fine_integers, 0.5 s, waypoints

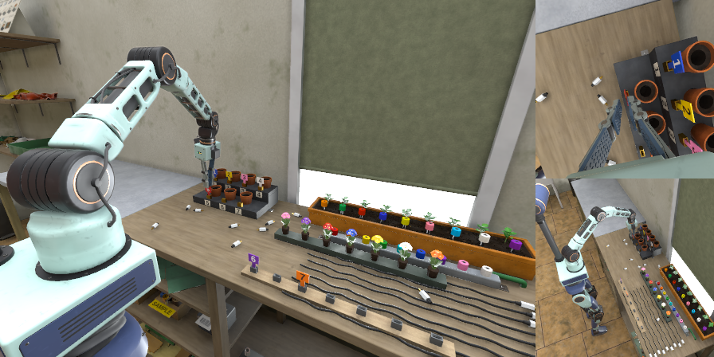R 624 246 118, 5 15 -99, 100 1 5, 16. Base. Camera -149 -494 516, 82 46 -35, 49 -87 -1
62403,24637,11824,-21583,-21791,-2176,1600,0,0,0

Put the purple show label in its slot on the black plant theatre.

51934,9087,13255,-21185,-21459,-2398,1600,0,2,-1
